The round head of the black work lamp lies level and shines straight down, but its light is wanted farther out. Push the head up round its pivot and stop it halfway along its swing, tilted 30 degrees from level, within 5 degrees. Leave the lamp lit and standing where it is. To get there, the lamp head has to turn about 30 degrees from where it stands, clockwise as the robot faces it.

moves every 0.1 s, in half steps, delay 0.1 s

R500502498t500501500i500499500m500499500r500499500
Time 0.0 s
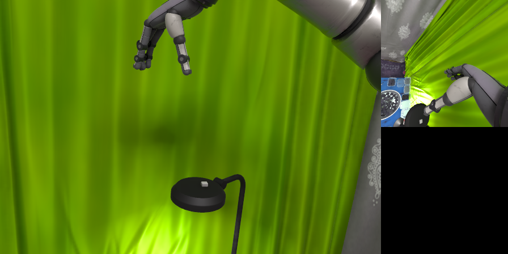C513 R490502364500600500416500554080t513490603i518589604m503590605r489590602e575495348

R500508498501498496500t500509501i500491501m500491500r500491500
R500520500500492490500t500512501i500486501m500488500r500488500
R498536502500486480500t500507501i500494501m500488500r500489500
R495552503500478471500t500505500i500496500m500495500r500495500
R495562503501474465500t500502500i500499500m500501500r500497500
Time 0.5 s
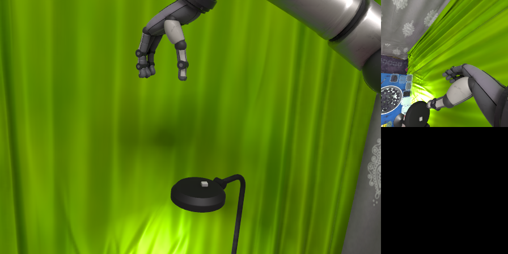C513 R490506365507600500413506550065t513500605i518578606m503577605r490577602e574496349

R494570501502470462500t500512500i500494500m500499500
R494572501502470460500t500502500i500498500m500498500
R494572501502470460500t500509500i500496500m500496500
R492572500502470460500t500497500i500501500m500499500
R492572498500470461500e449518501
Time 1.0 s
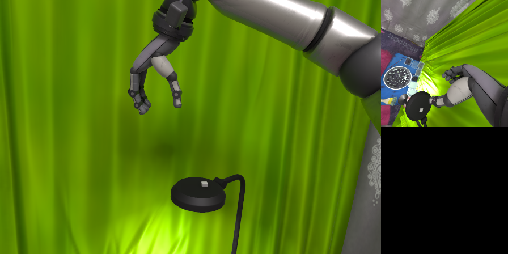C513 R489520366534594506410531531052t513509605i518573606m503575605r490576602e566497349

R492572498500470461500e447520501
R492572498500470461500e447522501
R492574498502470460500
R494574499502470460500
R494574499502470460500
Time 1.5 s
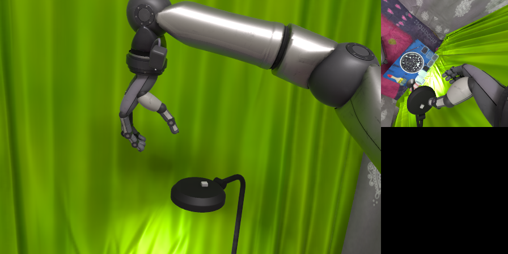C513 R489535366557580517418556512058t513504605i518574606m503575605r490576602e556501349

R496574501502470462500
R498574502502470462500
R500574502502470462500
R502572502502470460500
R505572503500470459500
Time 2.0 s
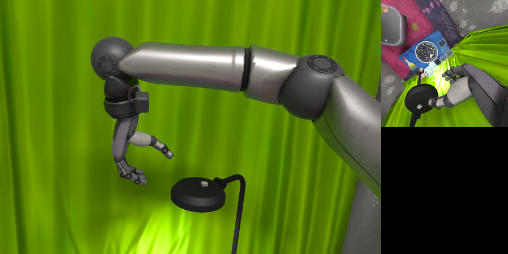C513 R488550368572561532436577496058t513504605i518574606m503575605r490576602e545506347

R509572506500470459500e460538496
R512570509500470461500
R518566512502470462500
R524560513502472464500
R524548511502476470500
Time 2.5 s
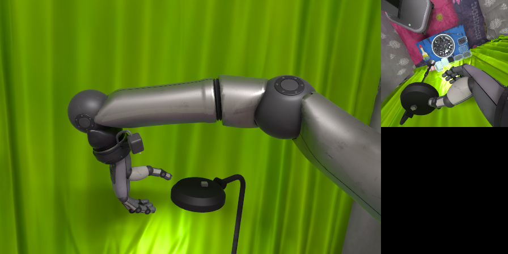C513 R491563371578539549463592486058t513504605i518574606m503575605r490576602e536513346

R522534511501482478500e491502494
R515520507501488486500
hold
hold
hold
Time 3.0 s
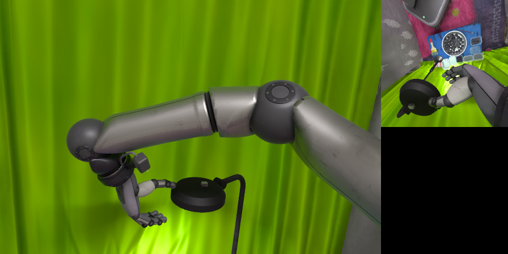C513 R494569373577527558478596483058t513504605i518574606m503575605r490576602e534515345

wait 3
R501502496
hold
hold
R501500496
hold
hold
R502500498t500499500i500501500m500499500
R513500505t500503500i500497500m500495500r500495500
R524500513
R537500520m500495500r500495500
R542500525t500503500i500497500m500495500r500495500
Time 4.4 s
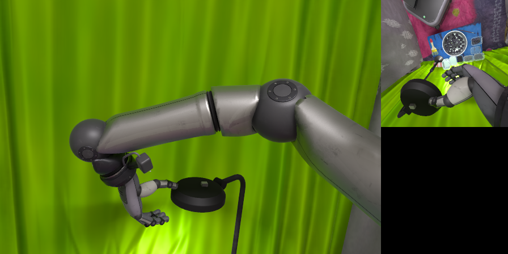C513 R496569374577528558478596483053t513506605i518572606m503571605r490572602e536515346

R538500522t500503500i500496500m500495500r500495500
R529500516t500503500m500495500r500495500
R517500508t500504500i500496500m500495500r500495500
Rt500504500i500495500m500495500r500495500
Rt500504500i500495500m500495500r500495500
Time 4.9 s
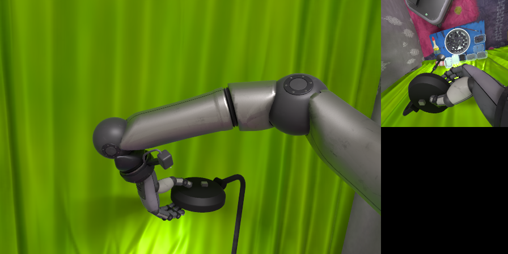C513 R503569378577528558478596483043t513510605i518568606m503564605r490565602e542513350

Rt500505500i500494500m500495500r500495500
Rt500505500i500493500m500499500r500499500
R500498498t500505500i500493500
R500494498497500505500t500505500i500493500
R500486498490500510500t500506499i500498499
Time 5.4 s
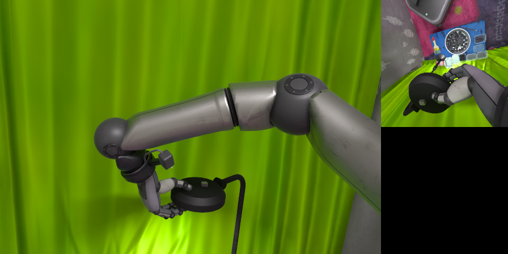C513 R503569379577528558478596483030t513517605i518560606m503560606r490561603e542513350

R502476500482500519500t500506500
R502468500477500524500t500505499i500490498m500497499r500498499
R502462498473500529500t501517495i499481496m500492498r500496499
R502458498473500531500t503528488i499474492m500487496r500494498e555494522
R504458499471500531500t504532485i499473490m500487495r500494498
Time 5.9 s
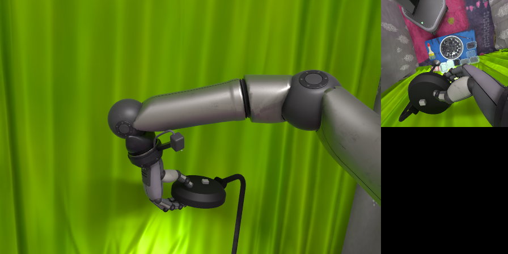C513 R503565379573544553467590471026t513523604i518561606m503562606r489563603e549511352

R508460502471500531500
R509462504471502531500t503530486
R509462504471502533500r501494499
R509464506471500531500
R509468506473500529500
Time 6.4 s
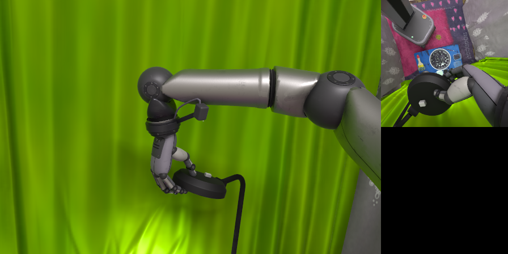C513 R504558380561568541449573455025t513523604i518560606m503561606r489562602e559511356

R507476504479500524500
R504482501484500519500
R502490498489500512500
hold
R499498496
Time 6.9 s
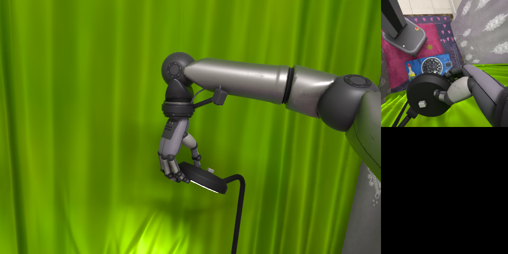C513 R506554382550581531440558445025t513523604i518560606m503561606r490562603e565512358

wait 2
R497502495t501517495i499486497m501494498r500497499
R495502493t500499500i500499500m500499500r500501500
R493500492t500499500i500501500m500502500r500502500
R492496490t500498500i500502500m500503500r500503500
R482490486t500498500i500504500m500504500r500504500
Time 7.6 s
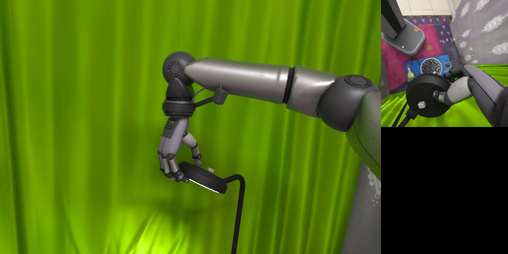C513 R505554381549582530439557445029t513520604i518562607m503562606r489563603e565512358

R472482478t500493500i500508499m500507500r500507500
R454470466t500483500i500513498m500514499r500514500
R440460455t500478500i500518498m500519499r500517499
R433454449t500478499i500516499m500519499r500516499
R433454449
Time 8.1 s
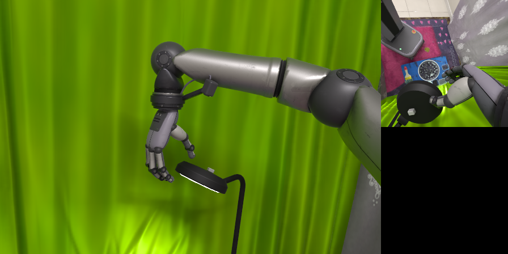C513 R498549376549582529438556445060t513504604i518576605m503577606r489579603e559509356

R444462457i500505500r500506500
R458472467i500504500
R476484479t500499500
hold
hold
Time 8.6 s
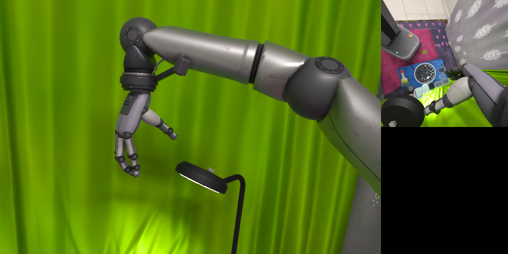C513 R487541368549582529439556445080t512490603i518588604m503590605r489590602e548506349

hold
hold
hold
hold
hold
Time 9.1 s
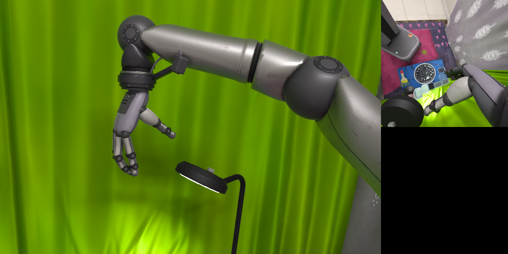C513 R487541368549582529439556445080t512489603i518588605m503590605r489590602e547506349

hold
hold
hold
hold
hold
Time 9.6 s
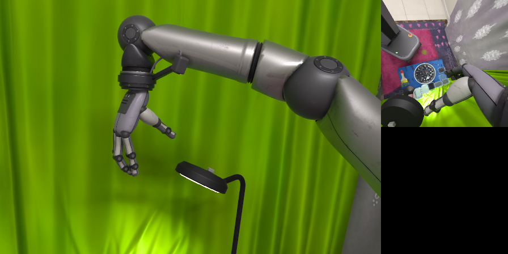C513 R487541368549582529439556445080t512489603i518588605m503590605r489590602e547506349

done
